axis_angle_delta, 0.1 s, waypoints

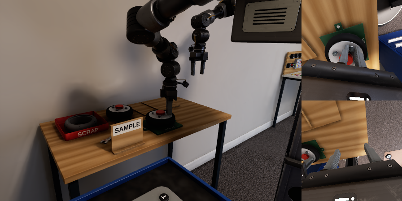R 440 -300 1066, 0 0 -100, -26 -96 0, 70. L 429 16 916, 0 0 -100, -71 70 0, 18. Base. Camera -46 770 1255, 59 -75 -30, -79 -62 1

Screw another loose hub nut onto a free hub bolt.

right position: 0.0 0.0 0.0; rotation: -0.29 -0.90 -0.31 0.5
left position: 0.0 0.1 0.0; rotation: -0.01 0.00 -1.00 14.4; gripper: 1.1
base: 0.0 0.0 -0.1
